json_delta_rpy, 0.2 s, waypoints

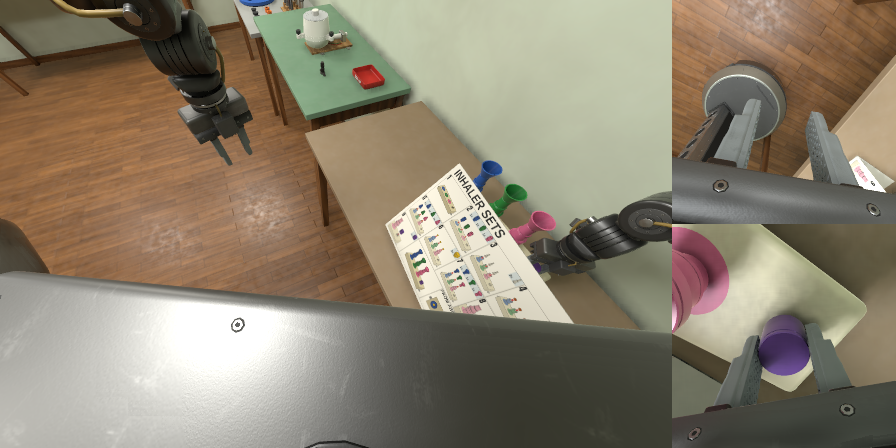R 360 -535 915, 0 0 -100, -26 -96 0, 37. L 471 261 1171, 0 0 -100, 71 -71 0, 40. Camera 114 6 1540, 47 4 -88, 9 -100 0

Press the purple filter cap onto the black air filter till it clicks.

{"right": {"position": {"x": 0.1, "y": -0.1, "z": -5.7}, "grip": 0.23}, "left": {"position": {"x": 0.2, "y": 0.0, "z": 0.0}, "rotation": {"roll": 0.0, "pitch": 0.0, "yaw": 0.1}}}
